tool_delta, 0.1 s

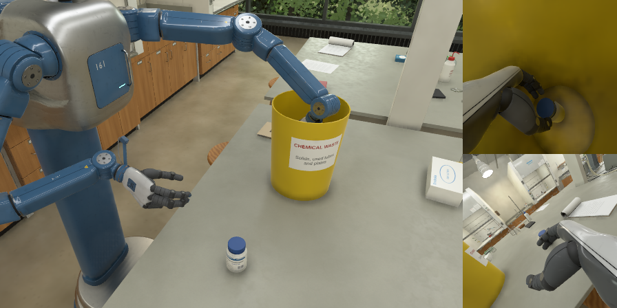R -174 762 911, 89 34 29, 31 -1 -95, 89, tips 21 12 176, 33 122 178, 9 122 178, -14 57 94, -30 55 84. L 278 800 1168, 14 99 -5, 83 -14 -54, 68, tips 21 -20 176, 34 -110 178, 9 -109 178, -14 -57 88, -31 -56 80. Camera 1875, 0 56 83, 100 0 0

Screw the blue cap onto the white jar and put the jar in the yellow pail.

R500500500500500500500t500500500i500500500m500500500r500500500l500500500 L500501495500500500503t500502500i499498500m500497500r500499504l501500502
